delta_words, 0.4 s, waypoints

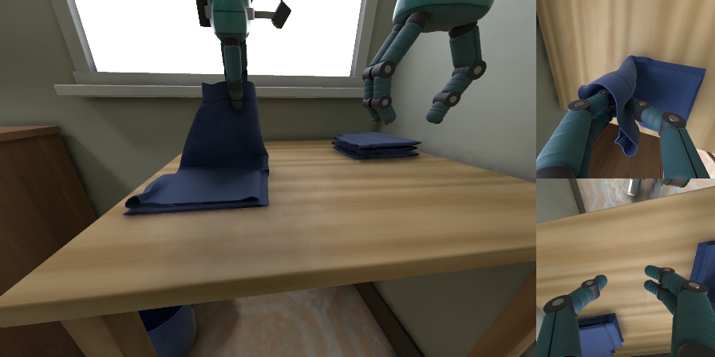R 186 8 249, 0 100 1, -100 0 0, 51, tips 0 -35 145, 12 34 146, -12 34 147. L -55 -4 348, -3 94 33, 11 33 -94, 0, tips 0 7 142, 12 -6 144, -12 -6 144. Base. Head 13 23. Camera 908, 0 38 92, 100 0 0

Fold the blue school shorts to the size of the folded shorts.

R open 1t500500500i500500500m500500500 L right 3 near 20 tipaway 2t500476484i500520489m500520490 B500500500
